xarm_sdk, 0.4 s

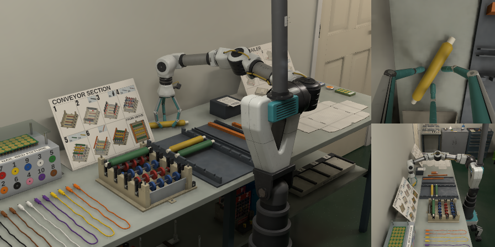R 753 -113 20, 0 0 -100, -89 46 0, 53, tips 0 -33 199, 28 16 200, -28 16 199. Base. Camera -1076 1393 1033, 69 -61 -39, -66 -75 1
arm.set_servo_cartesian([752.6, -113.1, 20.5, -180.0, -0.2, -117.4])
arm.set_gripper_position(255)
arm.move_thumb(0.0, -33.0, 199.2)
arm.move_index(28.0, 16.1, 199.5)
arm.move_middle(-28.4, 16.3, 199.2)
base.move(0.0, 0.0, 0.0)

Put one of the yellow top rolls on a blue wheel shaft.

arm.set_servo_cartesian([752.2, -113.0, 17.7, -180.0, -0.1, -117.4])
arm.set_gripper_position(201)
arm.move_thumb(0.0, -25.0, 199.2)
arm.move_index(21.0, 12.1, 199.5)
arm.move_middle(-21.4, 12.3, 199.2)
base.move(-0.1, 0.0, 0.0)
